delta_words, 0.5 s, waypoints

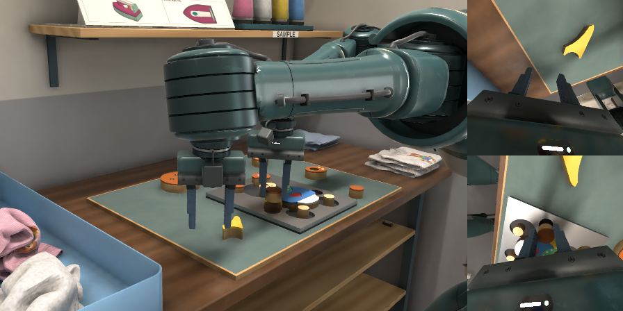R 93 331 899, 0 100 0, -99 0 13, 32. L -30 332 743, 0 100 0, 99 0 11, 50. Base. Camera 401, 1 28 96, 100 -3 0

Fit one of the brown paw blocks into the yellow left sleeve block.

R left 1 down 22 tipaway 0 close 10 L right 0 B500500500
